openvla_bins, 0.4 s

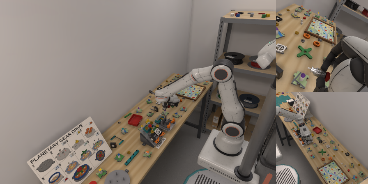R 246 124 1441, 3 70 71, 70 -52 49, 6, tips 25 46 154, 25 84 156, 9 64 89, -15 61 79, -31 59 72. Base. Camera 1004, -8 -84 -54

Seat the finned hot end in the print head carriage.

115 174 76 127 113 119 0 128 128 128 128 128 128 128 128 128 128 128 128 128 128 128 128 128 128
